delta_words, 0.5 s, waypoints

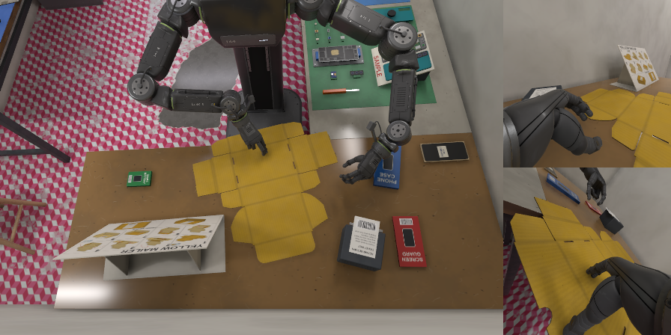R -96 1075 535, 1 100 -2, 61 -2 -79, 81, tips 12 -10 103, 20 88 105, 5 90 105, -9 34 55, -18 33 50. L 201 1006 382, -71 71 2, 26 22 94, 35, tips 13 -15 104, 20 -61 105, 5 -63 105, -8 -34 56, -18 -33 50. Base. Camera 1089, -10 92 38, 99 11 0

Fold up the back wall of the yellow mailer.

R down 4 away 3 tipnear 12 close 1t500500501i500502500m500500500r500500500l500500500 L left 30 near 53 tipaway 3 ccw 4 tipleft 37 close 15t500493500i500508500m500510500r500500500l499500501 B500501500
